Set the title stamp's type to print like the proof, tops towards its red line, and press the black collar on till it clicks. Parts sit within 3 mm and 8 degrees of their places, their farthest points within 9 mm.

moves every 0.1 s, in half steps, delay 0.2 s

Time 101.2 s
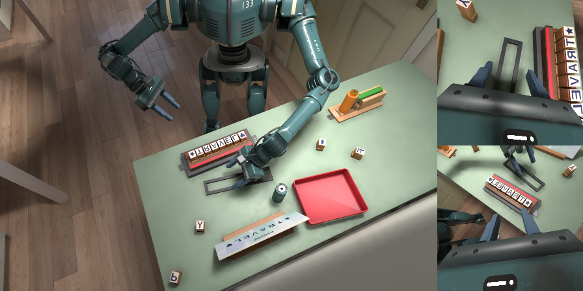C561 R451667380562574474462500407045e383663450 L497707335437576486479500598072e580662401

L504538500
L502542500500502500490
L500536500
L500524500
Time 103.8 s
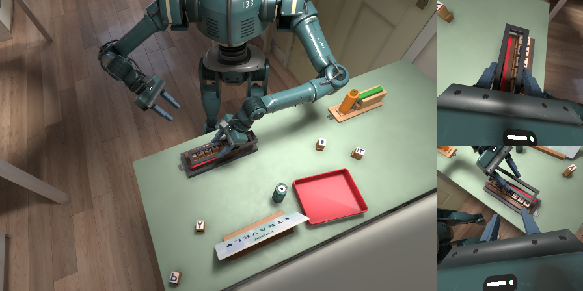C561 R451667380562574474462500407045e383663450 L484698362440577477465501594056e587660402

L495506511
hold
L500502500
hold
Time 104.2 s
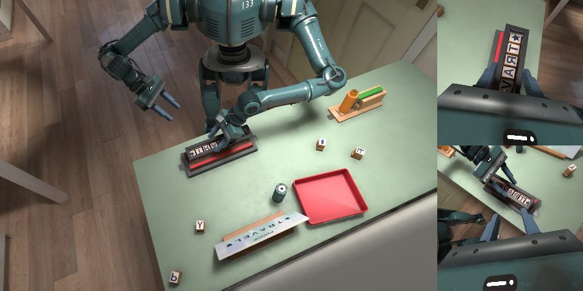C561 R451667380562574474462500407045e383663450 L482699366440577476463500593056e586661403

hold
hold
L498498498500500498500
L494498497
L490498497500500498500
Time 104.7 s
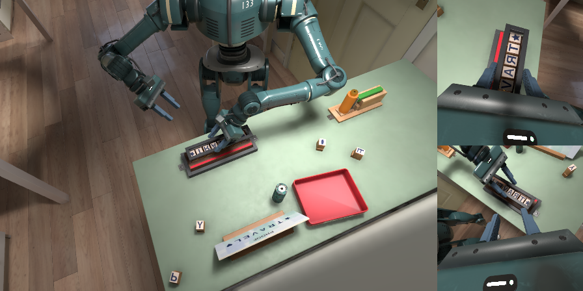C561 R451667380562574474462499407045e383663450 L482700366440577476463500593056e586662403

L490500497501498496500
L492502497
L494506499501500496500
L498510500501500496500
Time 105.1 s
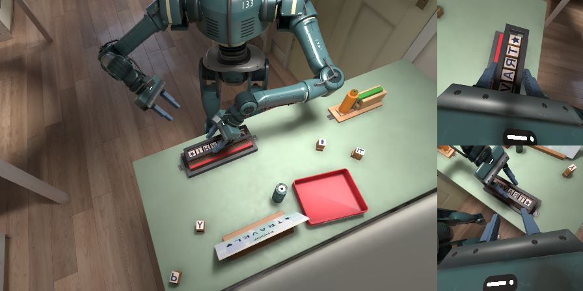C561 R451667380562574474462499407045e383663450 L480699365442578476462500593056e584661402

L500510500501500496500
L502510500
L504508501
L506506503
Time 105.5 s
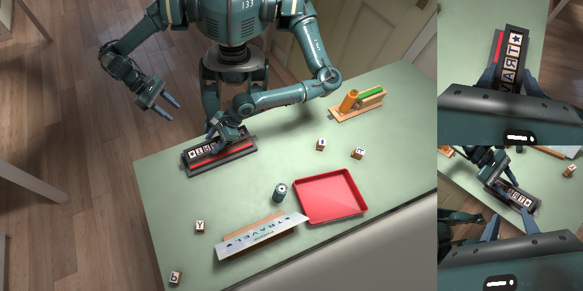C561 R451667380562574474462499407045e383663450 L479701365445580477462500593056e582661401

L506506503
L502508502500500502500
L500510500498500502500
L500510498498500502500
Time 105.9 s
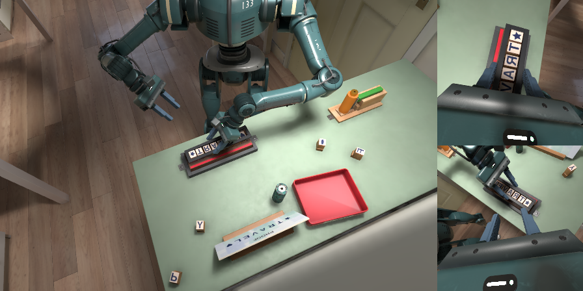C561 R451667380562574474462499407045e383663450 L480703366444580477462500593056e583662402

L500510500499500504500
L500512500
L498512500498500502500
L498510500498500502500
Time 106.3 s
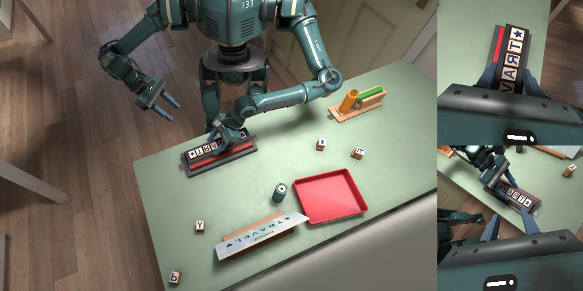C561 R451667380562574474462500407045e383663450 L480705366443578476462500593056e583663403

L498510500499500504500
L500508500
hold
hold
